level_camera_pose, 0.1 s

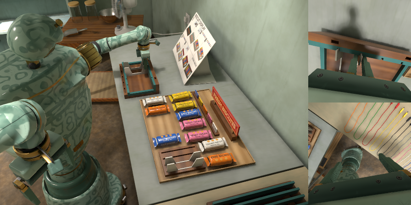R -269 524 314, 0 100 0, -46 0 -89, 110. L -79 768 1202, 0 100 0, 20 0 -98, 14. Base. Camera 838, -2 66 75, 100 3 0
R433631328500600500454500411110 L480692551500600500520500402014 B500500500

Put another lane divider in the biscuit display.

L481684549
